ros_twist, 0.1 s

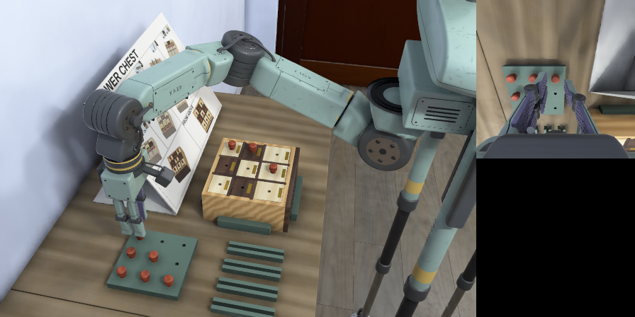R 692 275 68, 0 0 -100, 0 -100 0, 29. Base. Camera 383 802 720, 16 -74 -65, -98 -21 0

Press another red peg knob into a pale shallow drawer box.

twist: {linear: {x: 0.000, y: 0.000, z: -0.085}, angular: {x: 0.00, y: 0.00, z: 0.00}}
gripper: {position: 0.029}
cmd_vel: {linear: {x: 0.000, y: 0.000}, angular: {z: 0.00}}
